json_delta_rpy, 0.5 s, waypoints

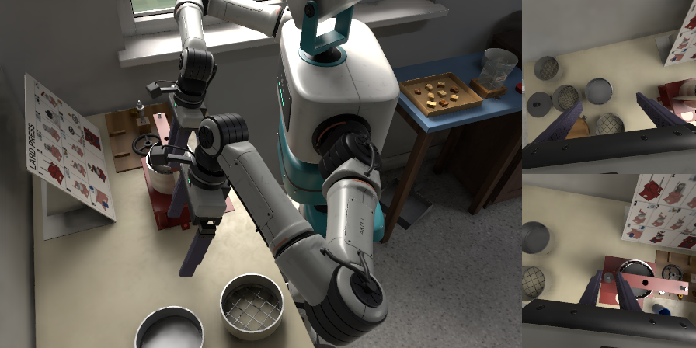R 406 10 241, 28 8 -96, 27 -96 0, 33. L 369 309 312, 34 7 -94, 21 -98 0, 128. Base. Camera 284 798 997, -8 -69 -72, -100 8 4

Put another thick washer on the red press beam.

{"right": {"position": {"x": -9.1, "y": -54.6, "z": 48.9}}, "left": {"position": {"x": -0.2, "y": 0.0, "z": 0.1}}}
